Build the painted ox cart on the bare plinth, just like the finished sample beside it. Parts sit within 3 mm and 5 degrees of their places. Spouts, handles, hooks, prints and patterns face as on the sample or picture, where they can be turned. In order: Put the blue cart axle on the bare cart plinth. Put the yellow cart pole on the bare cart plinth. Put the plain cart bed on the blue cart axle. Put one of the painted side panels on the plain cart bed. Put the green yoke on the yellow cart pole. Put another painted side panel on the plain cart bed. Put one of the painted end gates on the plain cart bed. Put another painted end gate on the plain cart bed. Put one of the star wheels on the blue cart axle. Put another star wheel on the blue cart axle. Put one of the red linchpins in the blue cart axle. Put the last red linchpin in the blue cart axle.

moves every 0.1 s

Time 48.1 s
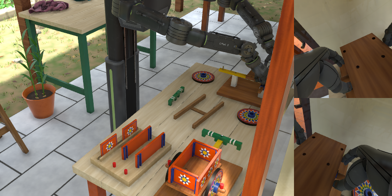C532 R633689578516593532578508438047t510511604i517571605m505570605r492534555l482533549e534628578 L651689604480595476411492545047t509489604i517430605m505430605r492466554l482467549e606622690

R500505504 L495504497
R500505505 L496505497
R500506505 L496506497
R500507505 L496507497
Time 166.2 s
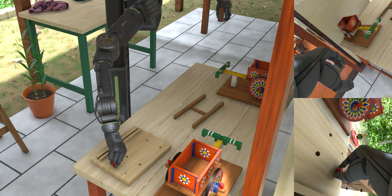C532 R471708469472593477565500424003t513528605i513550607m505537562r492534555l482533550e461639564 L605654696500600500440500580042t513488604i520434605m505434605r491466555l482467550e559579774

Rt501510496i502488495m500500497r500501498l501500498
Rt501514494i502488494r500500497
R500495501t501512496i501491496
R500485501500500499500t501509497i501492496m500500497r500500498l501500498
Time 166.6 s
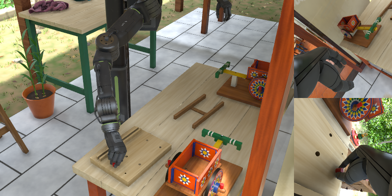C532 R471708469472593477565500424001t512529604i513548606m505537560r492534553l482533548e461639564 L605654696500600500440500580042t513488604i520434605m505434605r491466555l482467550e559579774

R504475503500499499500t501507498i501492497r500500498
R512468508500497499500i501492497m500500497r500500498l500500498
R525466515500494499500t501506499i501493498m500500497r499500498
R539468522500490500500i501494498r499501499l500501499
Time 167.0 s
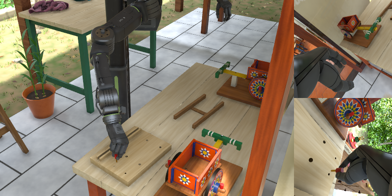C532 R475698471474593476567500426002t512528604i513548606m506537556r492534550l482533546e456631565 L605654696500600500440500580042t513488604i520434605m505434605r491466555l482467550e559579774

R549472527500488500500m500500499
R554475530500486500500t502506498l500501500
R556476532500486499500m500500501
R556476532500485499500
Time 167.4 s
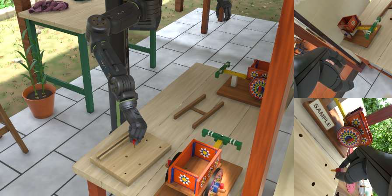C532 R492689480477593472577500436002t513528605i513549606m506537556r491534550l482534545e452620567 L605654696500600500440500580042t513488604i520434605m505434605r491466555l482467550e559579774

R556475532500485499500t501505499i501495499
R556475532500485500500
R556475532501486500500m500500501
R556476532501486500500e506492495
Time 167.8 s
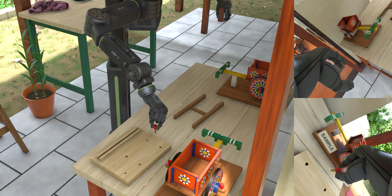C532 R511680490482593468587500450002t513528605i514549606m506537556r491534550l482534545e452614566 L605654696500600500440500580042t513488604i520434605m505434605r491466555l482467550e559579774

R556477532501486499500r500500501
R556479533500486499500
R555481535500487499500
R555482537500488500500
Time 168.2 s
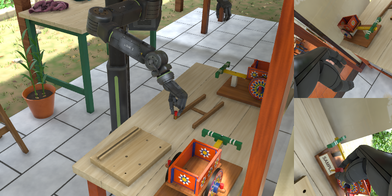C532 R530673500487593466593500464002t513528605i514549606m506537557r491534551l482534546e455612564 L605654696500600500440500580042t513488604i520434605m505434605r491466555l482467550e559579774

R555484538500489500500e516499488
R554486539500490500500e520502486
R553488540500491499500e523504485
R553490542500491499500e526503484
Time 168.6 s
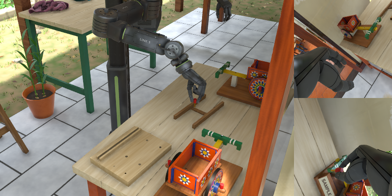C532 R548668513491593465597500475002t513528605i514549606m506537557r491534551l482534546e462612559 L605654696500600500440500580042t513488604i520434605m505434605r491466555l482467550e559579775

R552491542500491499500e530506483
R552491543500492500500
R552491542500492500500
R552491543500492500500
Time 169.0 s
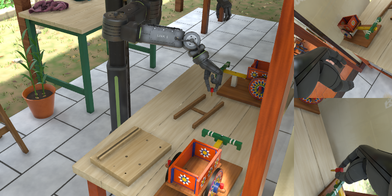C532 R566665527495593464599500485002t513528605i514549606m506537557r491534551l482534546e472613554 L605654696500600500440500580042t513488604i520434605m505434605r491466555l482467550e559579774

R543493536500493500500
R527495523
R511498510
R502500503501499499500
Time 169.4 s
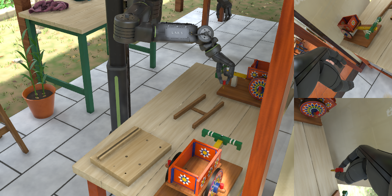C532 R578663536496593464600500491002t513528605i514549606m506537557r491534551l482534546e482614550 L606654696500600500440500580042t513488604i520434605m505434605r491466555l482467550e559579774

hold
hold
R499500500
R502500503
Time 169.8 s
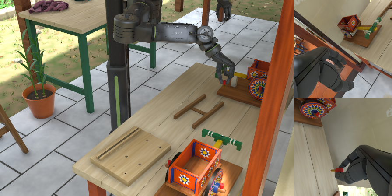C532 R578663536497593465600500491002t513528605i514549606m506537557r491534551l482534546e482614550 L605654696500600500440500580042t513488604i520434605m505434605r491466555l482467550e559579774

R516497514499497500500
R533495527499495500500
R546492537499493500500
R551492542500492500500
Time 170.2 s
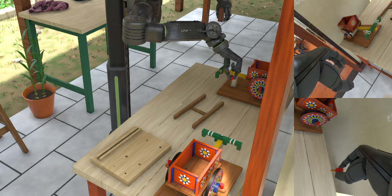C532 R589661544499593464600500497002t513528605i514549606m506537557r491534551l482534546e490614548 L605654696500600500440500580042t513488604i520434605m505434605r491466555l482467550e559579774

R552492544500493500500
R551493545500494500500
R550494546
R549496547500499499500
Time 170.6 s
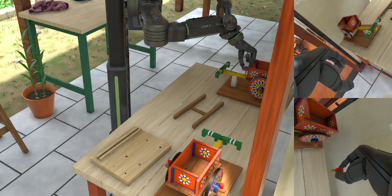C532 R606658558501593464600500503002t513528605i514549606m506537557r491534551l482534546e510616547 L605654696500600500440500580042t513488604i520434605m505434605r491466555l482467550e559579774

R548497549500502499500
R546499550500504499500e565502517
R545500552500506499500
R545500552500507499500
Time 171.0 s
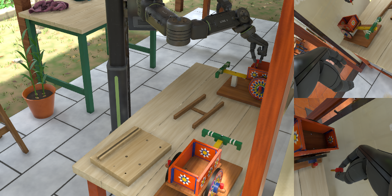C532 R622658575499593464600500498002t513528605i514549606m506537557r491534551l482534546e531617552 L606654696500600500440500580042t513488604i520434605m505434605r491466555l482467550e559579774

R545501552500507500500e564494533
R545502552500507500500e561484539 Le500500499
R544501552499507500500e558474545
R544501552499507499500e556472552
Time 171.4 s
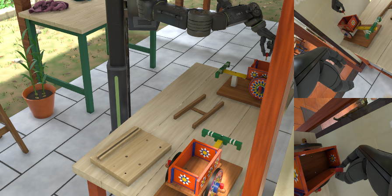C532 R638659592495593464599501489002t513528605i514549606m506537557r491534551l482534546e552614564 L606654696500600500440500580042t513488604i520434605m505434605r491466555l482467550e559579774

R544502551499508499500e551471558
R543506548500509499500e547477563
R537521540500510499500e539495559
R528538530500511498500e532512552
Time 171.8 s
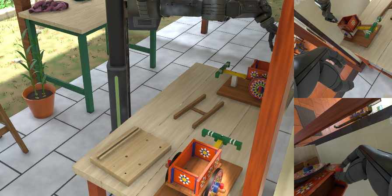C532 R652663608492593465598501479002t513528605i514549606m506537557r491534551l482534546e569606584 L605654697500600500440500580042t513488604i520434605m505434605r491466555l482467550e559579774

R516553517500510499500
R507559507500509499500
R501553501500506499500
R499542499
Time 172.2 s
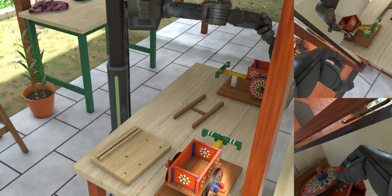C532 R655680611489593466595500469002t513528605i514549606m506537557r491534551l482534546e575615595 L606654697500600500440500580042t513488604i520434605m505434605r491466555l482467550e559579774

R499526499
hold
hold
hold
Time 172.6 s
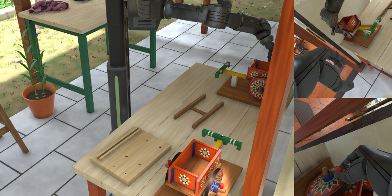C532 R655685611489593466595500469002t513528605i514549606m506537557r491534551l482534546e575619596 L605654697500600500440500580042t513488604i520434605m505434605r491466555l482467550e559579774

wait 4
R498500499
hold
hold
R499500500
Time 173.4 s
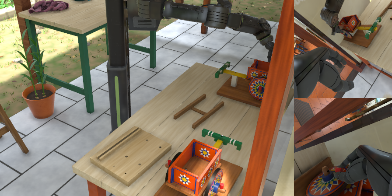C532 R655685610489593466595500469002t513528605i514549606m506537557r491534551l482534546e575619596 L605654697500600500440500580042t513488604i520434605m505434605r491466555l482467550e559579774

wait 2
R499503500500501502500
R499505500500500504500
R499508500
R499509500500500502500
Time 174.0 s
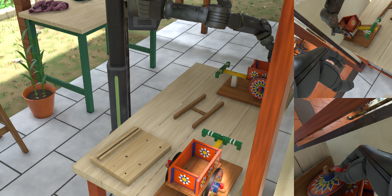C532 R655686611486593466595503469002t513528605i514549606m506537557r491534551l482534546e576620597 L605654697500600500440500580042t513488604i520434605m505434605r491466555l482467550e559579774

R498510500
R498511500
R499512500
R499511500
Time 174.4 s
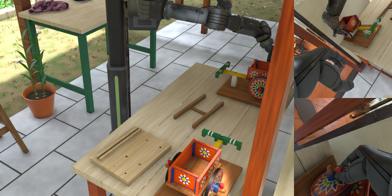C532 R655689610485593466595503469002t513528605i514549606m506537557r491534551l482534546e576622598 L605654697500600500440500580042t513488604i520434605m505434605r491466555l482467550e559579774

R499508500
hold
hold
hold
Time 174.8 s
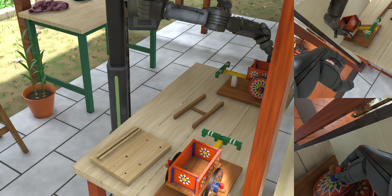C532 R655691610485593466595503469002t513528605i514549606m506537557r491534551l482534546e576623598 L605654697500600500440500580042t513488604i520434605m505434605r491466555l482467550e559579774

hold
R499500500t500503499i500497499
R499499500t501500500i500499500
R499498500t500499500i500501500
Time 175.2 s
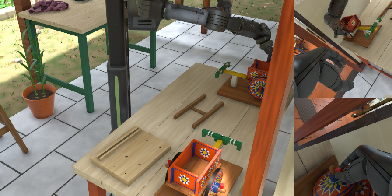C532 R655691610486593466595503469003t513528605i513549606m506537557r491534551l482534546e576623598 L605654697500600500440500580042t513488604i520434605m505434605r491466555l482467550e559579774

R499497501t500498500i500502500
R500490503t500498500i500502500
R500481507t500501500i500499500e501486502
R494472512t500496500i500505500m500500501r500500501l500500501
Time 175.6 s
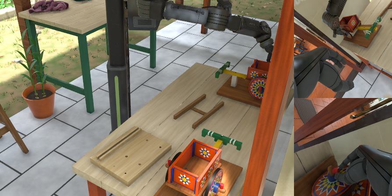C532 R655688611486593466595503469006t513526605i513551606m506537557r491534551l482534546e576621598 L605654697500600500440500580042t513488604i520434605m505434605r491466555l482467550e559579774

R486465515t499491500i499510499m500500502r500500502
R475461518t499485500i499515499l500500501e495465488
R466460519t499483499i499517499m500500502r500500502l500500501e493452490
R462461519t500489500m500500502r500500502l500500501e491445494
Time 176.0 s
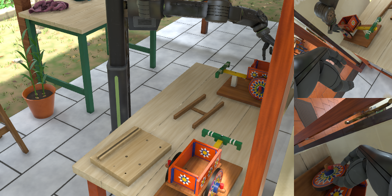C532 R649676617487593466595502469024t512514605i512564605m506537559r492534553l482534547e575610595 L605654697500600500440500580042t513488604i520434605m505434605r491466555l482467550e559579774

R462464517m500499503l500500501e490446499
R468471514r500500502l500500501e491456502
R475479510l500500501e492468502
R485487506e495483501
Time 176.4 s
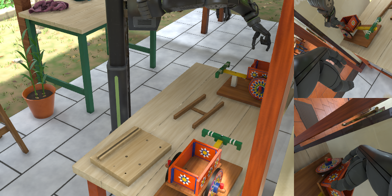C532 R638666623487593465595502469033t512508605i512571605m506536562r492534555l481534548e572595595 L605654697500600500440500580042t513488604i520434605m505434605r491466555l482467550e559579774

hold
Rl501500501
hold
hold
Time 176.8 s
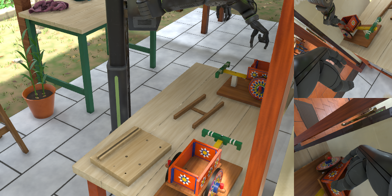C532 R637664623486593466595503469033t512508605i512571605m506536562r492534555l482534549e571593595 L605654697500600500440500580042t513488604i520434605m505434605r491466555l482467550e559579774

Rl500499501
hold
hold
hold
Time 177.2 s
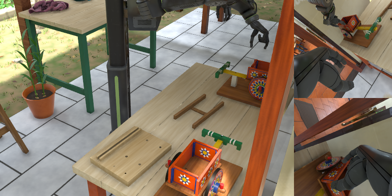C532 R637664623486593466595503469033t512508605i512571605m506536562r492534555l482533550e571593595 L605654697500600500440500580042t513488604i520434605m505434605r491466555l482467550e559579774

hold
hold
hold
hold
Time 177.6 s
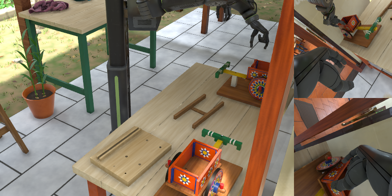C532 R637664623486593466595503469033t512508605i512571605m506536562r492534555l482533550e571593595 L605654697500600500440500580042t513488604i520434605m505434605r491466555l482467550e559579774

done
